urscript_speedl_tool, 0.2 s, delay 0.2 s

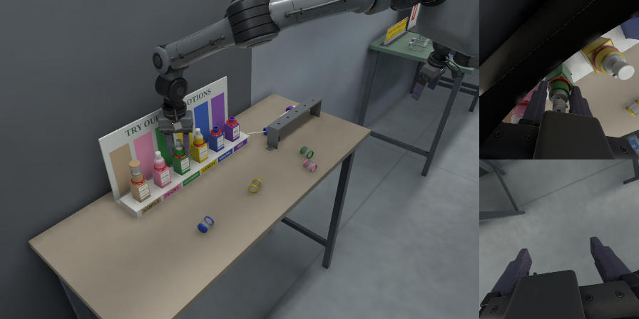R 696 678 1322, -2 98 20, 79 -11 61, 94. L -185 681 950, 0 100 0, 100 0 4, 37. Base. Camera 1611, 0 60 80, 100 0 0

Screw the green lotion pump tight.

speedl(in_tool([0.000, 0.000, 0.000, 0.00, 0.00, 0.00]), a=5) # right
rq_move(0) # right
speedl(in_tool([-0.001, 0.002, 0.000, 0.01, 0.00, -2.04]), a=5) # left
rq_move(156) # left
set_base([0.000, 0.000, 0.00])
